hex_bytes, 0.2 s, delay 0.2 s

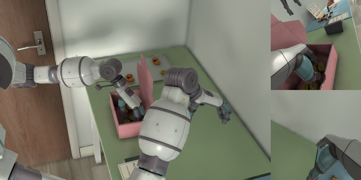R 258 889 891, 0 100 0, 98 0 19, 119, tips 21 -14 152, 30 130 154, 6 130 155. L -15 1122 1133, 0 100 -1, -84 1 54, 34, tips 21 -30 153, 30 -84 154, 6 -86 154. Base. Camera 1154, 0 64 77, 100 -1 0

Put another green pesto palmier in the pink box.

800800800800800800000800800800800800800800800800800800800800800800B2D7FF8107F58007E78028007E7800800800800
